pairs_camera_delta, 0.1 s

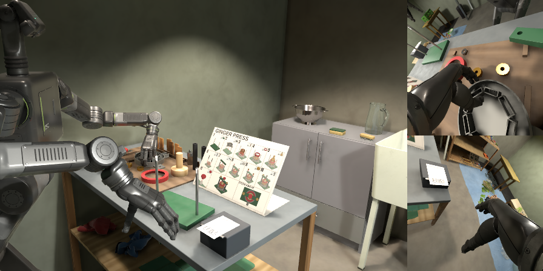R -131 227 799, -1 96 28, 100 2 -4, 96, tips 15 -12 123, 21 106 124, 4 106 125, -13 107 122, -28 104 102. L -290 132 1666, -6 94 33, 10 -32 94, 41, tips 15 -18 124, 24 -74 125, 6 -76 125, -10 -40 66, -21 -39 59. Base. Camera 1434, 1 -96 -28

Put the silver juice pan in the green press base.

R: position x=+0 y=+0 z=+0 thumb thumb_x=+0 thumb_y=+0 thumb_z=+0 | L: position x=+0 y=+0 z=+0 grip=-6 thumb thumb_x=+0 thumb_y=-3 thumb_z=+0 index index_x=+0 index_y=+5 index_z=+0 middle middle_x=+0 middle_y=+4 middle_z=+0 ring ring_x=+0 ring_y=+0 ring_z=+0 little little_x=+0 little_y=+0 little_z=+0 | base forward=+0 left=+0 turn_left=+0.0
